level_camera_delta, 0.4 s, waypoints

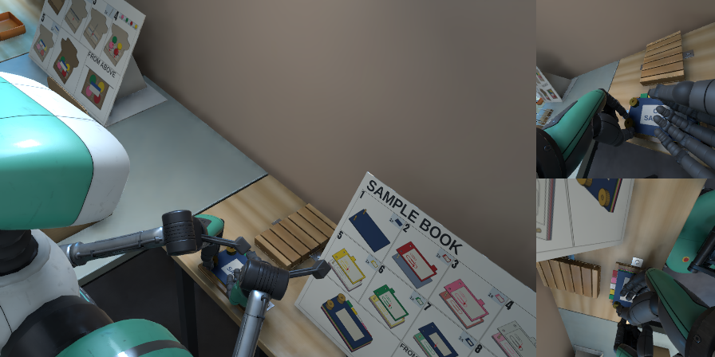R 2 937 776, -22 27 94, 7 96 -26, 17, tips 15 31 125, 21 63 125, 4 63 125, -12 63 121, -28 65 110. L -73 963 809, 2 100 5, -23 5 -97, 7, tips 14 -31 125, 15 -63 126, 6 -44 72, -10 -40 64, -21 -39 58. Base. Camera 1000, 3 68 74, 100 -4 0

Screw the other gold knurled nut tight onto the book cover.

R500502500501500500502t500500500i500500500m499503500r500499500l500500500 L500499500501468501493t503484495i503517494m500500499r500499499l500500499 B500500500
